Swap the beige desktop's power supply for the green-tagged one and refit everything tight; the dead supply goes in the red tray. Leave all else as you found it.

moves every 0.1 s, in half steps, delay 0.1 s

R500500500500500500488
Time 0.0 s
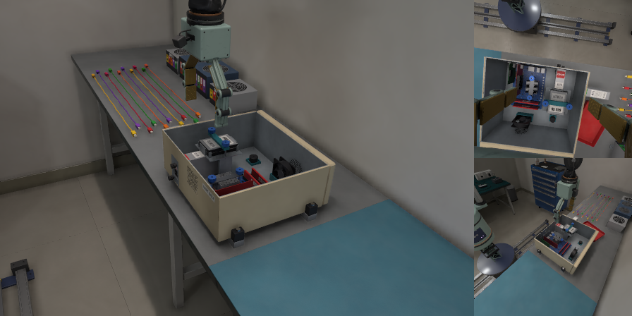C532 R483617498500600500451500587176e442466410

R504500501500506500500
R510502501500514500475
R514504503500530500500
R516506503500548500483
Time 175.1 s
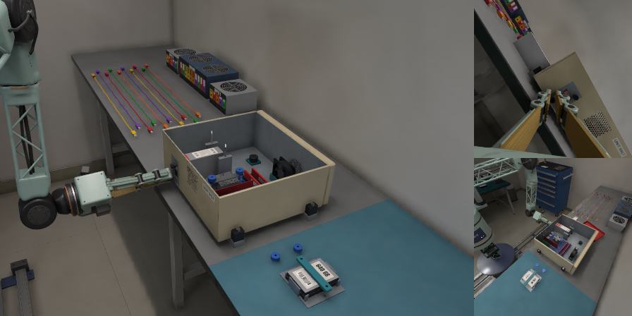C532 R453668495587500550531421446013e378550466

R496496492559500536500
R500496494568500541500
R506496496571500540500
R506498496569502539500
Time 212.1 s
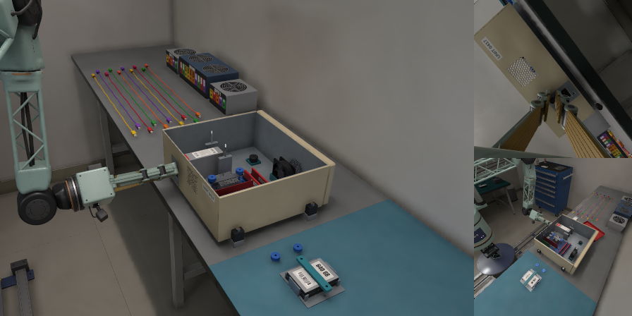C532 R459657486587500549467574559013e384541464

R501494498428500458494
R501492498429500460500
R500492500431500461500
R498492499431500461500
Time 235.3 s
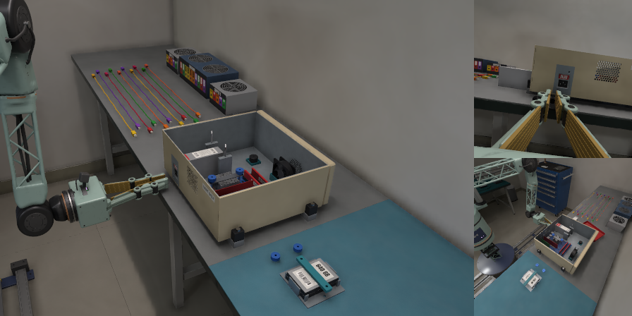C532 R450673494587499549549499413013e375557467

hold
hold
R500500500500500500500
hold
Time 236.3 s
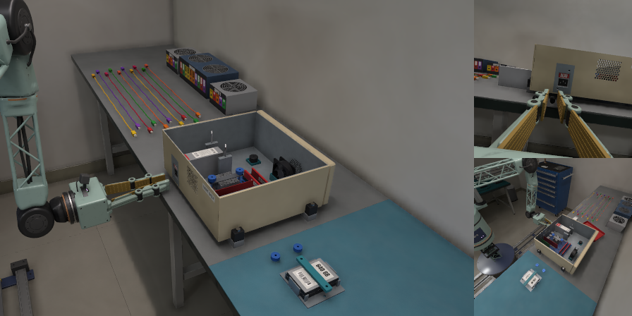C532 R450674494587499550550500413025e375558467

R498496499
R493488495499500502500
R490468492499502502500
R486440491505506504503
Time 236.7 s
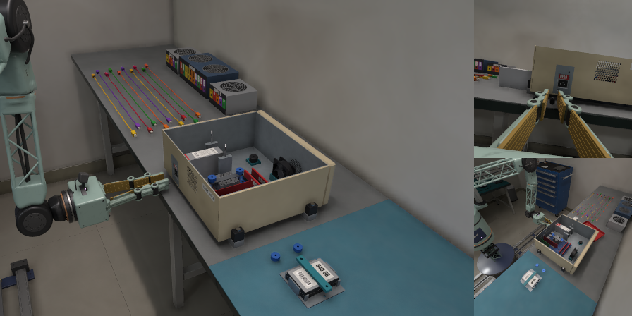C532 R449672493587500550550500413025e374556467

R486416491516518510507
R488404492531536520500
R489404494545554529503
R491414495555562536500
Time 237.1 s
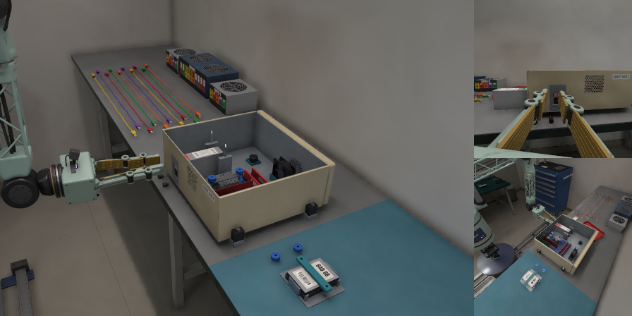C532 R447654491594502534533519408035e369538462

R489428494557564541503
R494436494557562543500
R499440497556560545500
R504448499558560546500
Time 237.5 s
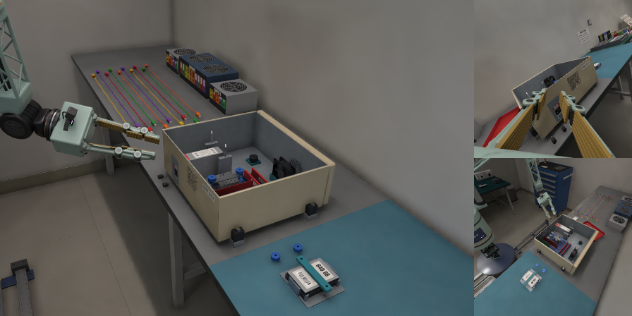C532 R445639490597525495481558421038e369512452

R511454504555560547505
R517460506554560546500
R523466508554562545503
R528472510554564545500
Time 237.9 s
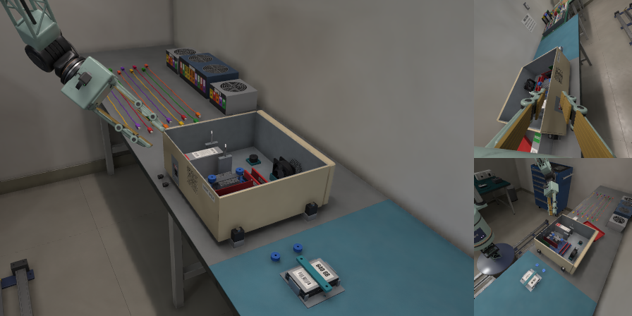C532 R448629491576560474435568468045e385489440

R535478515552566544503
R545482518550568543500
R550490522549570543503
R558494522547572540500
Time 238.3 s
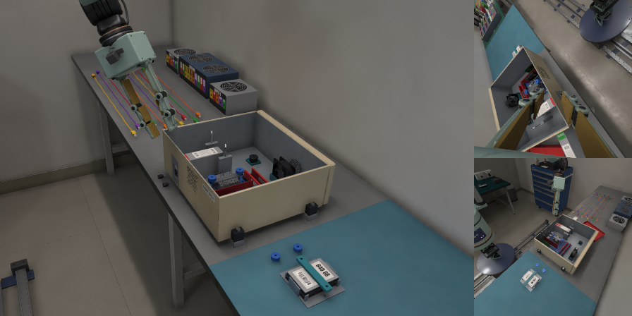C532 R455625494540588473416547529051e407476429

R563498524544572537503
R568500528543570534500
R567504528537562528500
R555508519526542518500
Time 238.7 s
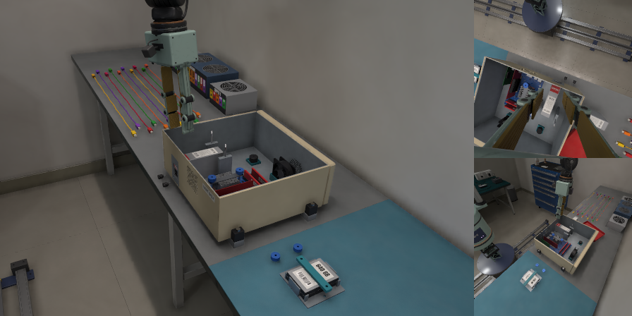C532 R468625499507599490438512578055e429470419

R541520517516524508503
R536542513
R530564511
R516582508
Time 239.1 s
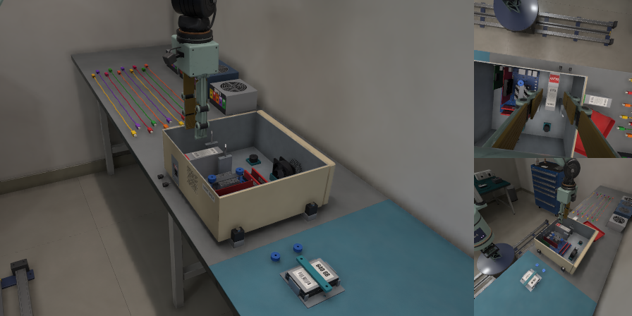C532 R477631502500600499451501587058e440472417

R504578501
R501560498503500499500
R501534498
R500512500
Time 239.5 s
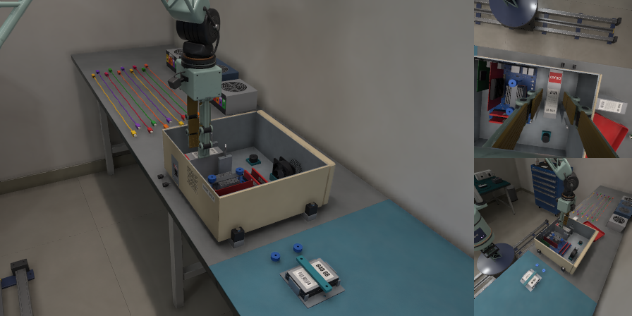C532 R479646503500600499451501587058e444481423

hold
hold
hold
R500506500
R502514501
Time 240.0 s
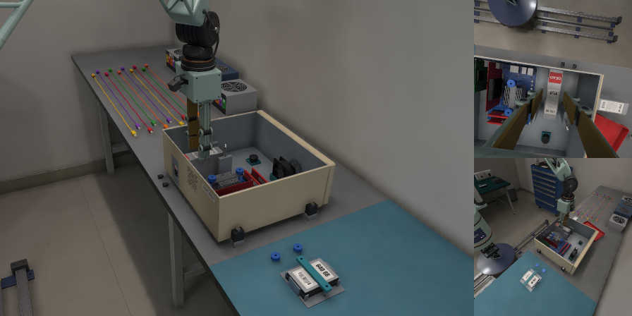C532 R479646503500600500451500587058e444481424

R502526501
R501532498
R501530498
R500520500
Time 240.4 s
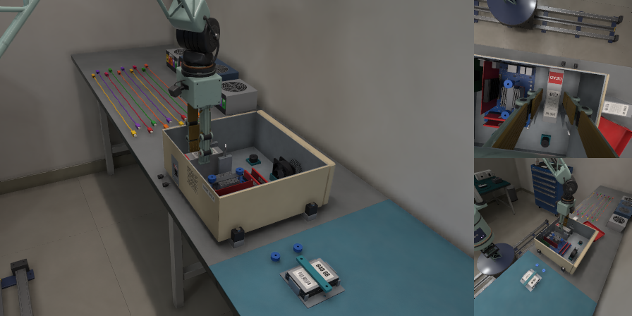C532 R479651503500600500451500587058e445484426

hold
hold
R500500500500500500474
hold
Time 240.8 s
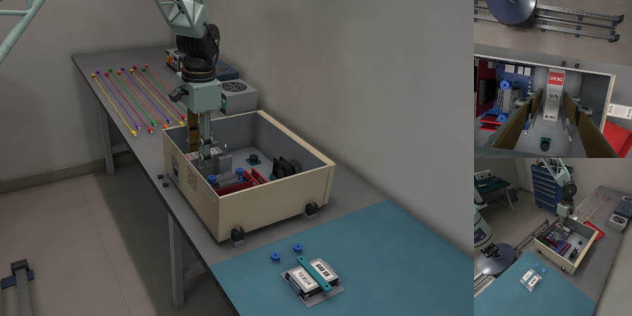C532 R479654503500600500451500587058e445485427

hold
hold
hold
hold
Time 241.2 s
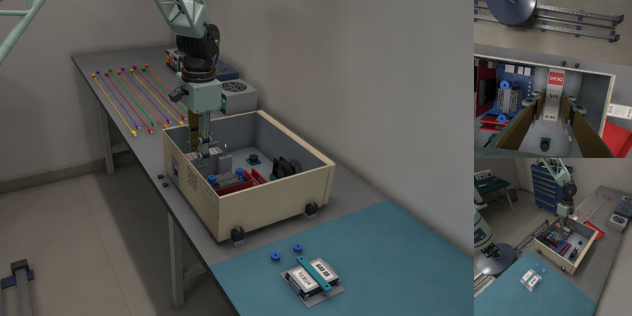C532 R479654503500600500451500587039e445486427

hold
hold
R500488500500500500490
R500472500
R502442501
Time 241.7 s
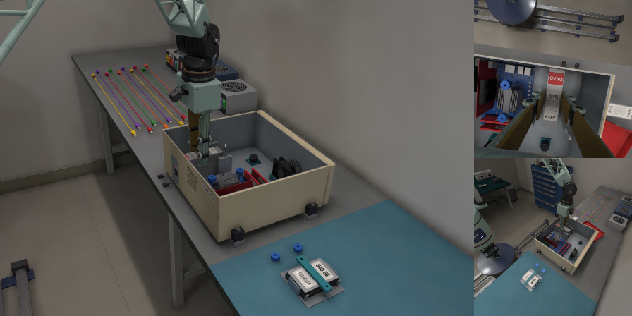C532 R479653503500600500451500587038e445485427

R502418501
R502396501
R503388503
R504390501
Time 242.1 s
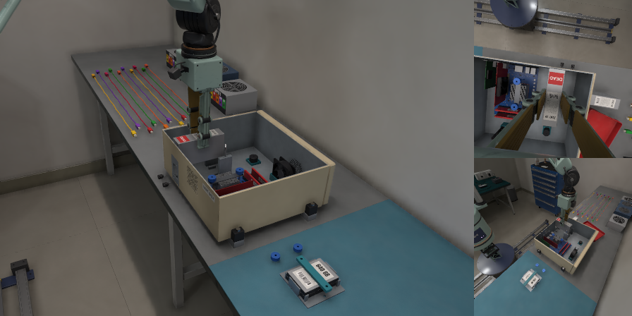C532 R479635503500600500451500587038e443477420

R505404504
R514430515
R527458531500502500500
R547484555500510500500
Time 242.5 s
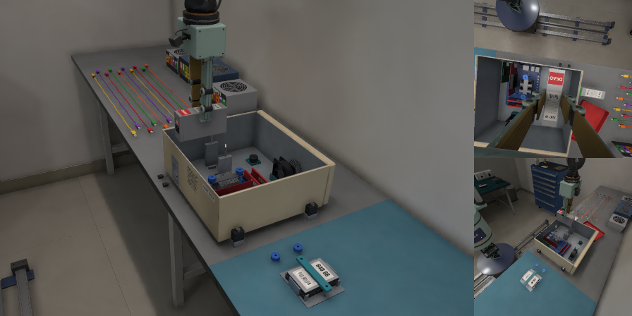C532 R481617505500600500451500587038e440470414

R559494572500516500500
R569500582503520499500
R570500584505522498500
R570498584506522496500
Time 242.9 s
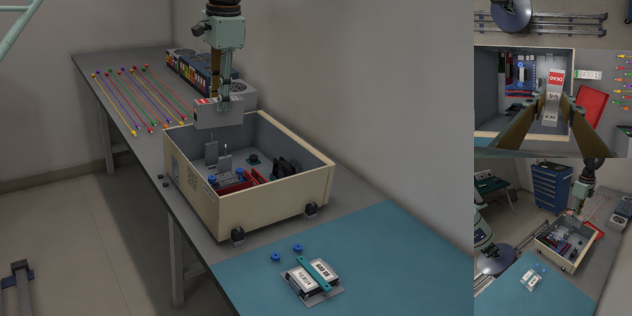C532 R494616520498600497462502592038e448483423

R572498585506522496500
R567498581506520496500
R558498571505516498500
R542500551505508498500
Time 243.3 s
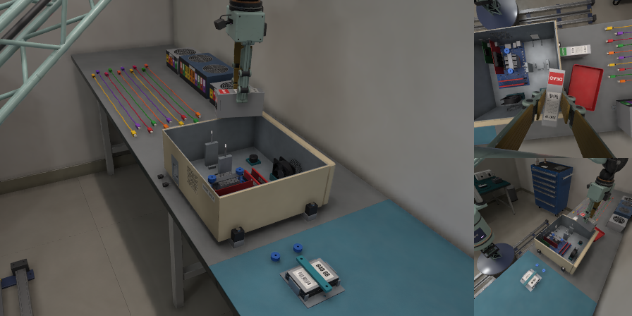C532 R509616537499600498477502597038e457504435

R527500533
R512496515
R502494505503500497500
hold
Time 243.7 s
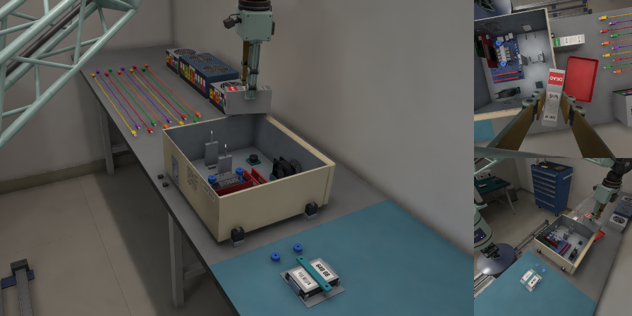C532 R514617543500600499479500598038e461516440

hold
R500494500
hold
B500504500
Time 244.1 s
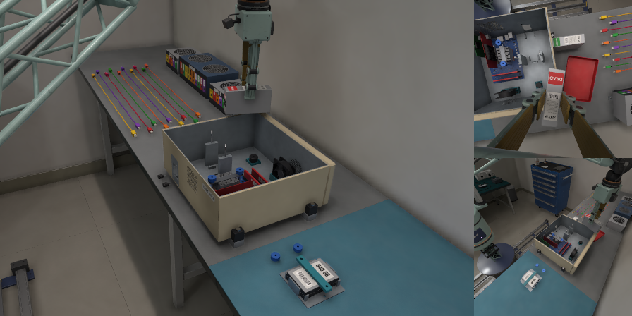C532 R514616543500600500479500598038e461514439

B500514500
B500529500
B500542500
B500551500
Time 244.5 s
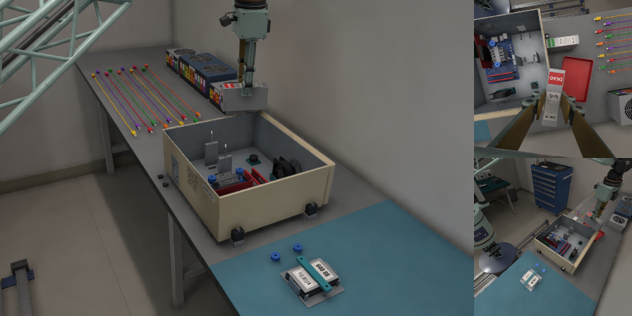C532 R510616550500600501479499598038e458514444

B500553500
B501549500
B501541500
B500529499
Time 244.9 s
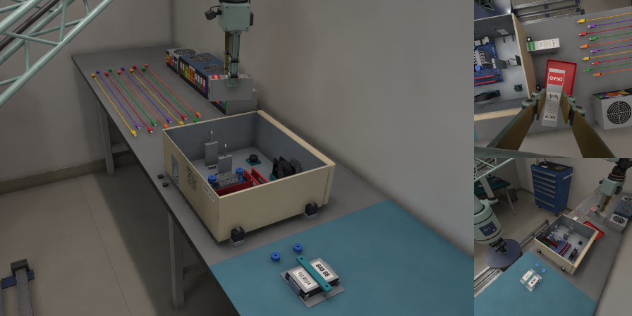C532 R499617570501600499479501598038e447515464

R501494498 B500513499
hold
hold
hold
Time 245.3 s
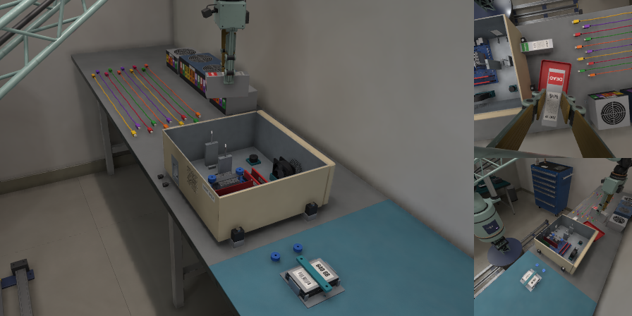C532 R497617574500600500479500598038e443515470

hold
hold
hold
hold
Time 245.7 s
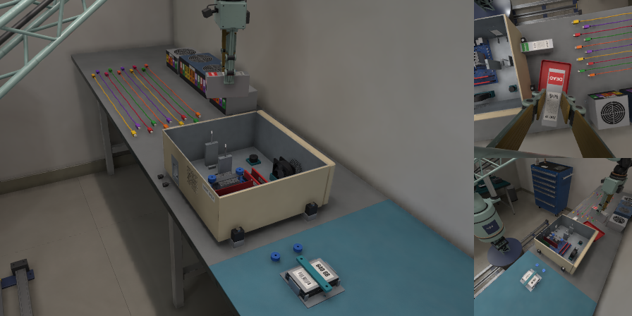C532 R497617574500600500479500598038e444515470

R498506499
R498520499
R496546501
R494566500
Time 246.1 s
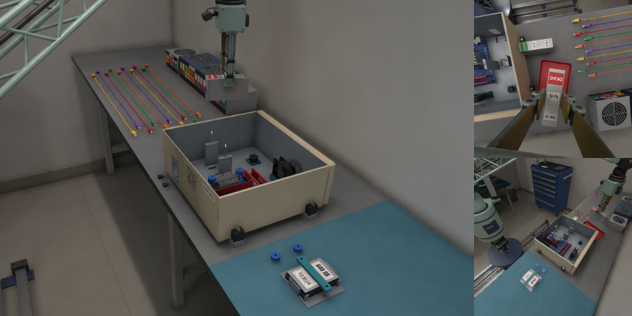C532 R497620574500600500479500598038e444515470

R495584502
R497592501
R500596500
R499590497
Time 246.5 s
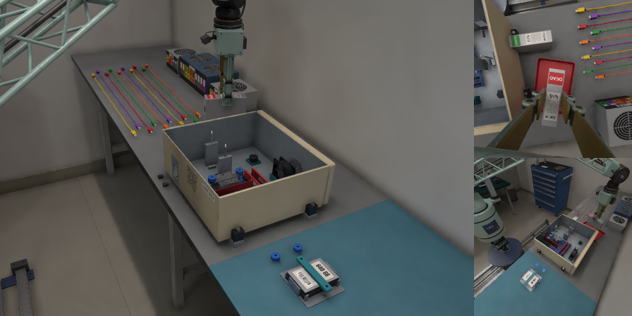C532 R496640574500600499479501598038e444521473

R499574497
R500554500500500500500
R500536500
R500524500
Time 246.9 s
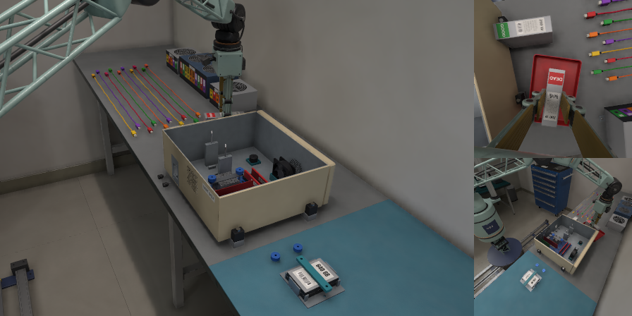C532 R496655574500600499479501598038e446529475

R499510497
R500504500
R500500500
hold
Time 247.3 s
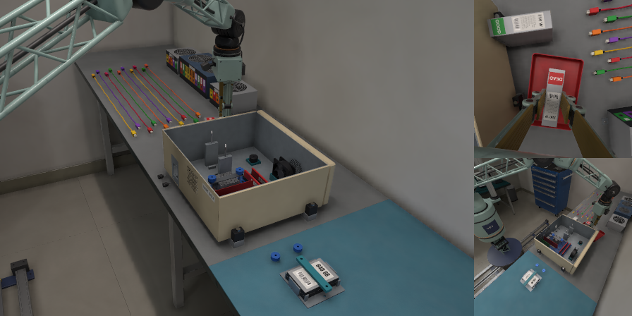C532 R496659574500600500479500598038e446531476

hold
hold
R500496500
hold
hold
hold
R500500500500500500520
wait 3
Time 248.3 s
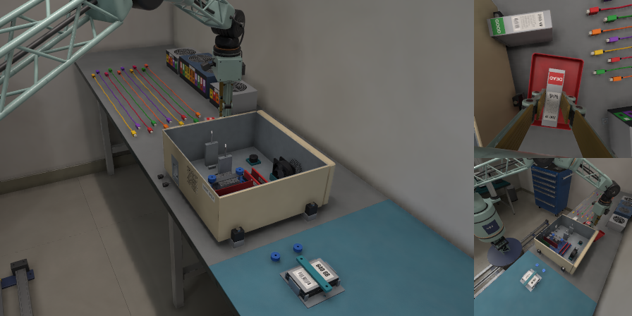C532 R496659574500600500479500598044e446531476

hold
hold
hold
R500490500
R500478500
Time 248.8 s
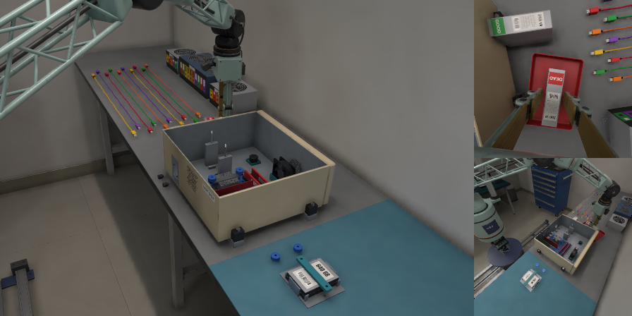C532 R496658574500600500479500598058e446531476

R500454500
R500438500
R499438497
R499458497499498502500
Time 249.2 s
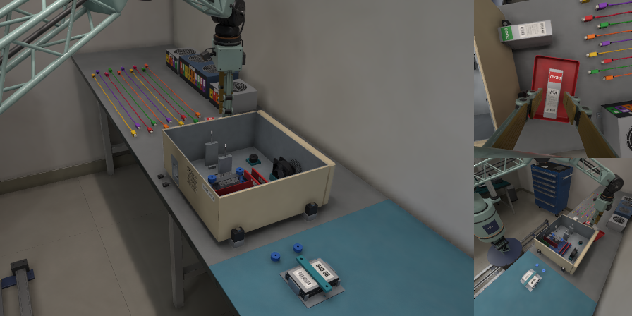C532 R496648574500600500479500598058e446526474

R489478490499486502500
R476486477498474499500
R464492468498458499500
R463496466500444500500
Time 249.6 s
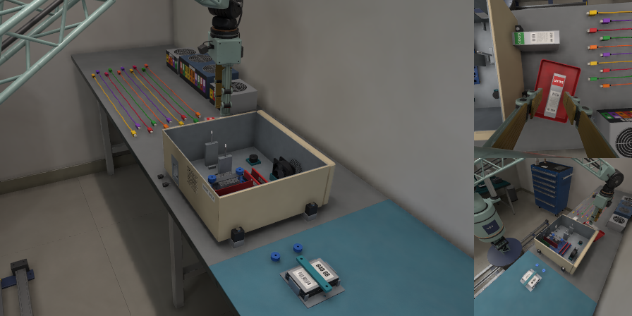C532 R493643571500600500466500594058e444519472

R462500463499436502500
R460496463499434502500
R462498463497434501500
R463500461497434501500
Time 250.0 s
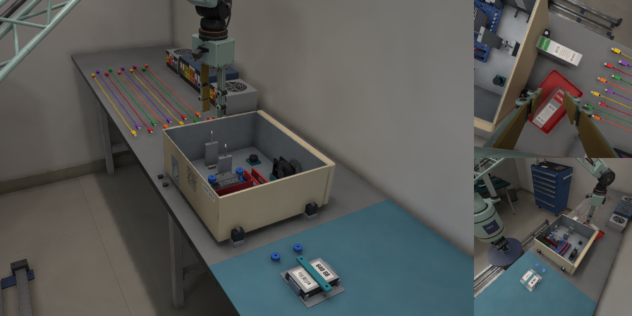C532 R484643563500600501426500568058e439507468

R460500463497434501500
R460500463497434501500
R459498465497434501500
R462498463497434501500
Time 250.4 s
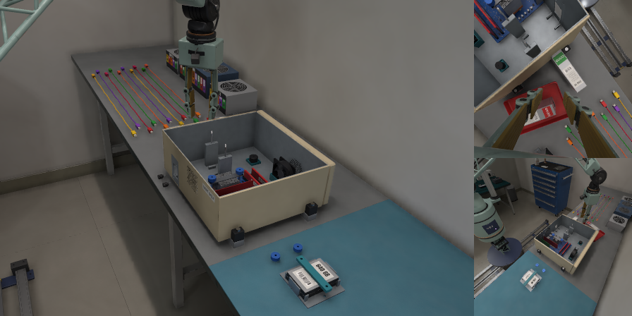C532 R476643555500600500403500524058e434497464

R460500463497434501500
R462500463499434502500
R461500461499440502500
R459498460497448501500
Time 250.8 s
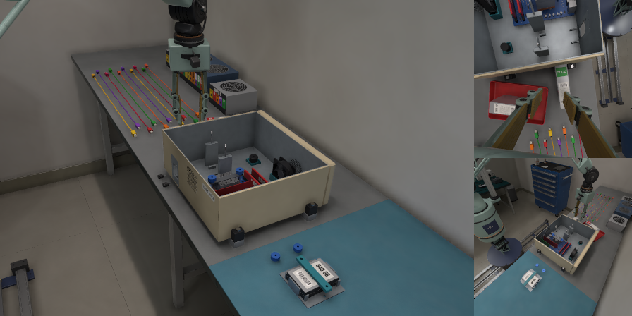C532 R467643547500600501403501474058e430489460

R466504469497466501500
R481512483497484501500
R494512494497494501500
R498506499
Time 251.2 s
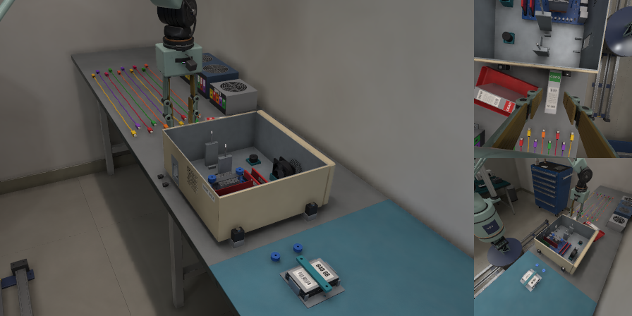C532 R461645541500600501411501454058e426484457

hold
R500500500
hold
R500508500
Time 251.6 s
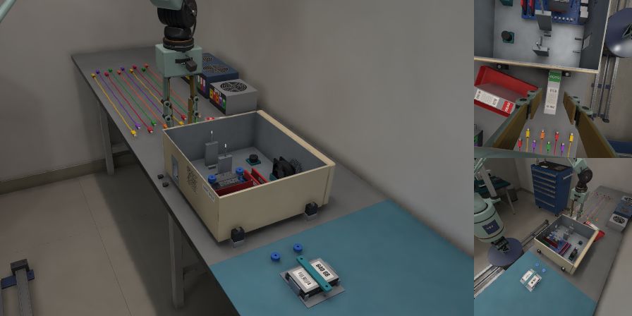C532 R461645541500600500411500454058e426485458

R502518501
R501526503
R501528503
R500538500
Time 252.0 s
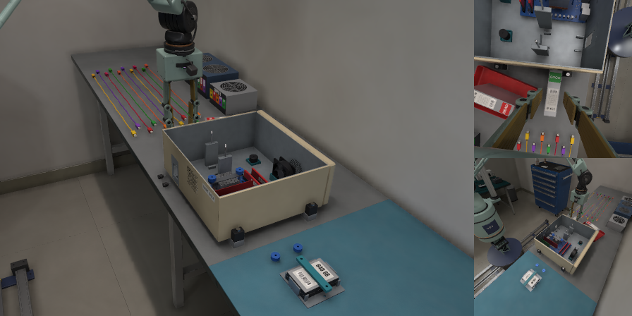C532 R461649542500600500411500454058e427487459

R500550500
R500546500
R500532500
R500516500
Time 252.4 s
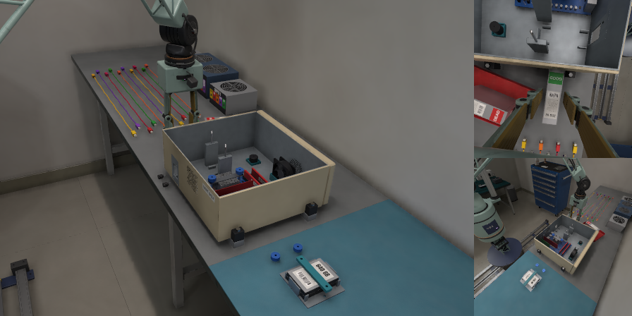C532 R462658542500600499411500454058e428492463

hold
hold
R500498500500500500474
hold
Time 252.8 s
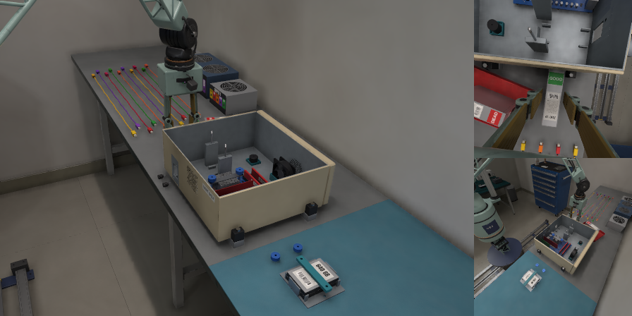C532 R462659542500600500411500454058e429493463

hold
hold
hold
hold
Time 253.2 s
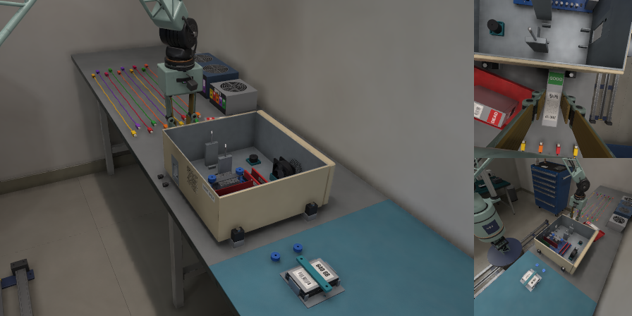C532 R462659542500600500411500454038e429493463

hold
R500500500500500500490
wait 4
R496488505
R495474509
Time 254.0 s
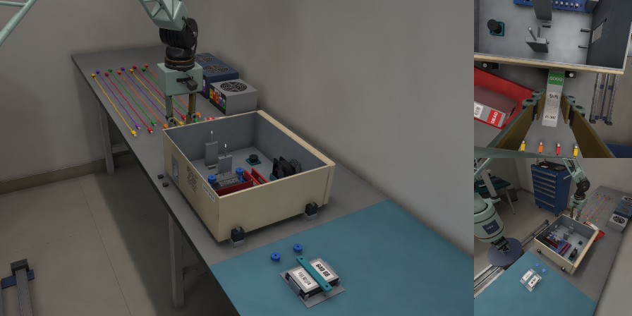C532 R462659542500600500411500454038e429493463

R494446511
R497420509
R495398507
R497390508
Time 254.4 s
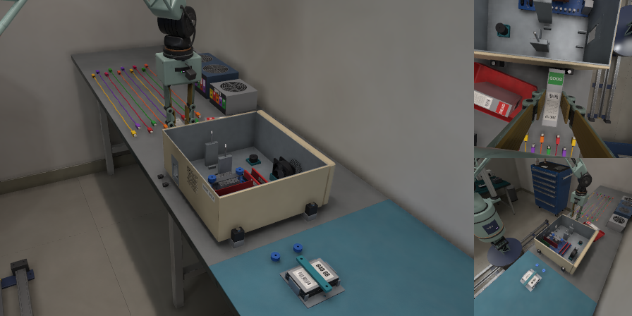C532 R460650544500600499411500454038e426488461

R498388506
R498392506
R499404502
R504424495500504500500
